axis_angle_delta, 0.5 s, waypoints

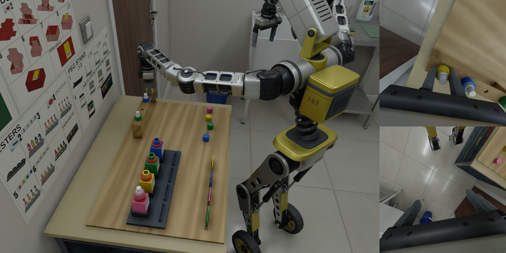R 389 -109 295, 0 0 -100, 0 100 0, 110. L 568 438 107, 0 0 -100, -89 46 0, 31. Base. Camera -541 986 899, 62 -45 -64, -57 -82 2

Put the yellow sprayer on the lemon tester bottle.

right position: 0.0 0.0 0.0
left position: -2.4 0.2 11.3; rotation: -0.01 -0.07 1.00 4.9; gripper: 2.1
